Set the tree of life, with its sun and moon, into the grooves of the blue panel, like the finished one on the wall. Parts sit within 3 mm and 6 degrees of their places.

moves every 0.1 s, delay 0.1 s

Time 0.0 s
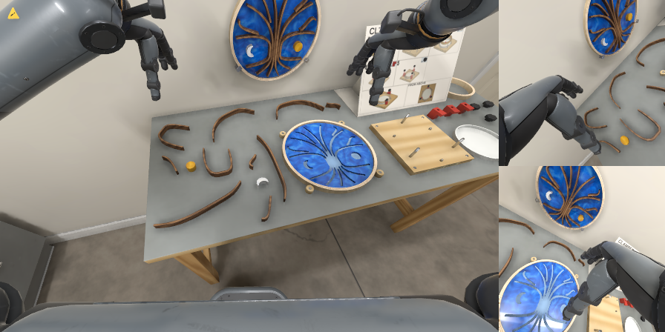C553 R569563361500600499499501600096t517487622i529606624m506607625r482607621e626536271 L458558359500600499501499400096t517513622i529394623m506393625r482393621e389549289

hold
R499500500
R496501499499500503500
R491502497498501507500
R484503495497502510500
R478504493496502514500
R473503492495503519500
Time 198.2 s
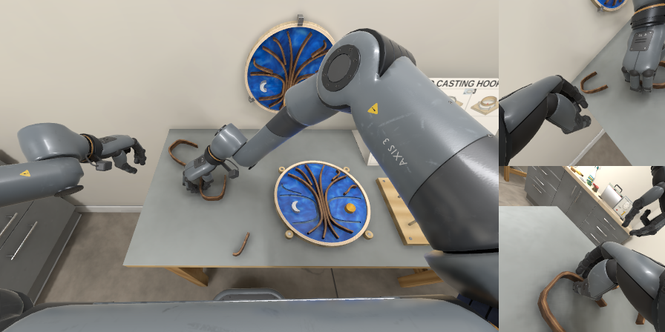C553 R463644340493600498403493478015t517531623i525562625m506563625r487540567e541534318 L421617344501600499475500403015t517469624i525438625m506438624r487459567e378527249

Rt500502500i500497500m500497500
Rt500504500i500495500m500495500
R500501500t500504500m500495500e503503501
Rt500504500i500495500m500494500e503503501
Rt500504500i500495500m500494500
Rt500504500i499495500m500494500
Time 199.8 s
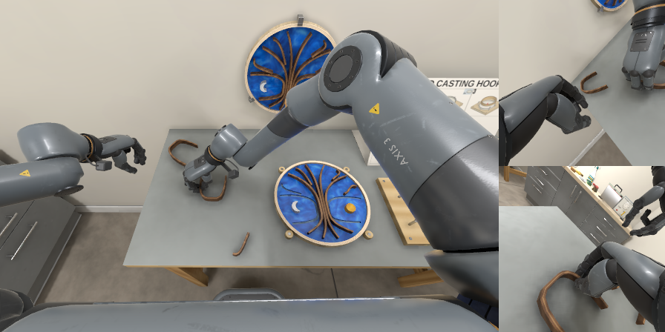C553 R463645340493600498403493478000t517538623i524556625m506554624r487540560e542535319 L421617344501600499475500403015t517469624i525438625m506438624r487459567e378527249

R500495500
R500491500
R500486500r500501499
R501481499
R508476499500502500500
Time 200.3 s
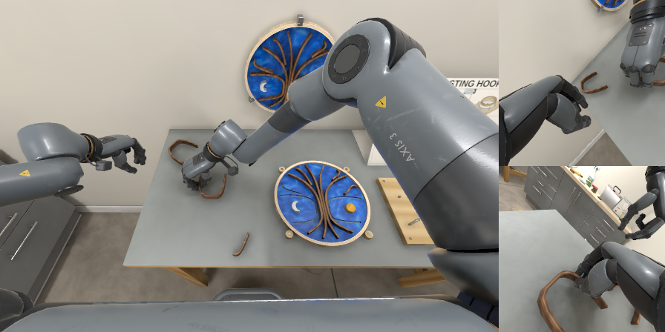C553 R463638340493600498403493478000t517538623i524555624m506554624r487542557e543529318 L421617344501600499475500403015t517469624i525438625m506438624r487459567e378527249

R517474498500506500500
R532480498500512500500
R544488496500517500500
R551495495499520500500
R552499496499520500500
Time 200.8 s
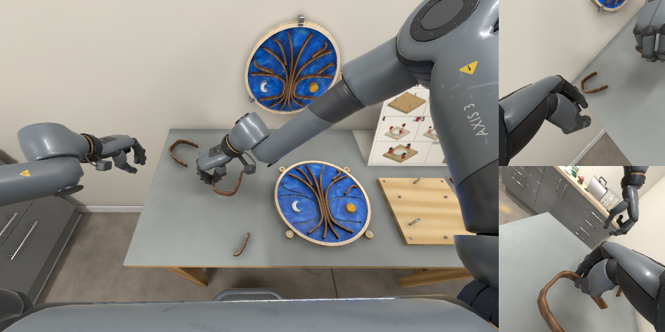C553 R481629339493600500400493504000t517538623i524555624m506554624r487542557e571524317 L421617344501600499475500403015t517469624i525438625m506438624r487459567e378527249

R551501496500519500500
R550500496500520499500
R550500497500520499500
R551500496500520500500
R552501496500520501500
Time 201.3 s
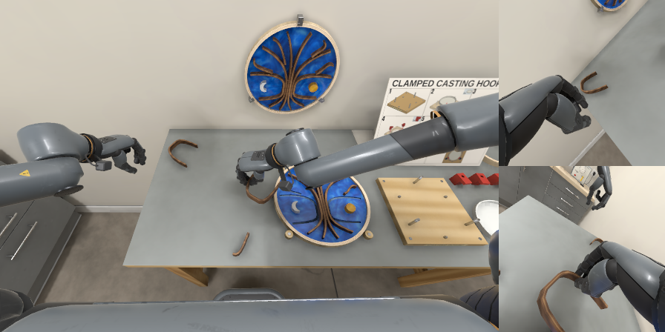C553 R506629337493600502407493537000t517538623i524555624m506554624r487542557e602535305 L421617344501600499475500403015t517469624i525438625m506438624r487459567e378527249

R551501496500520501500
R551501497500520500500
R550500497499519500500e526498457
R550500496499519501500e521493457
R550501496500520501500e517494457
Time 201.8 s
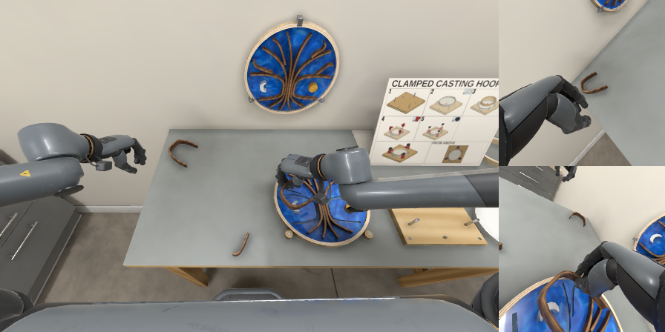C553 R534629335493600504428492569000t517538623i524555624m506554624r487542557e623541280 L421618344501600499475500403015t517469624i525438625m506438624r487459567e378528249

R550501496500520501500e513491459
R550500496500520501500
R550501496500520501500
R549502496500519501500
R543507497500517501500
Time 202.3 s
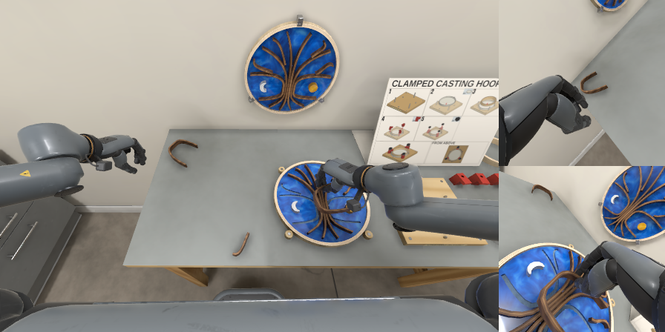C553 R565630332493599508463491592000t517538623i524555624m506554624r487542557e629533255 L421618344501600499475500403015t517469624i525438625m506438624r487459567e378528250

R534512498500514501500
R521514499500508501500
R510513499500504500500
R503508500
hold
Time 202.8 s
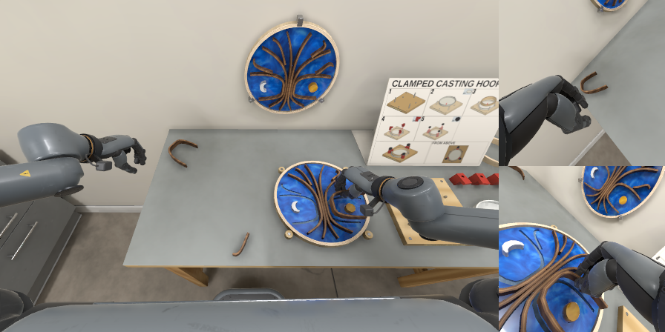C553 R575636332494599509477490597000t517538623i524555624m506554624r487542557e629533253 L421618344500600499475500403015t517469624i525438625m506438624r487459567e378527249

hold
hold
hold
R500501499499500500500
R500503498499500499500
R500504498499500499500
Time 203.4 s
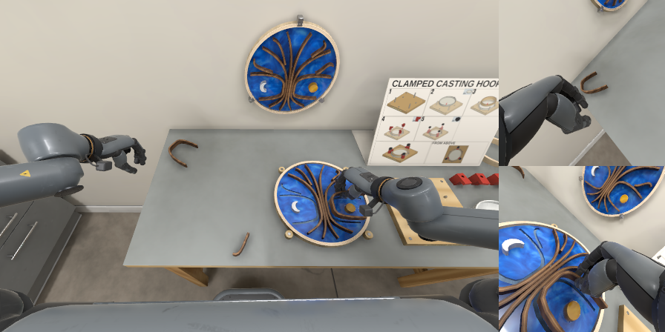C553 R576636331494600508477491597000t517538623i524555624m506554624r487542557e629533253 L421618344500600499475500403015t517469624i525438625m506438624r487459567e378528249

R500505499
R501505500
R500505500
R499505501
R499505501
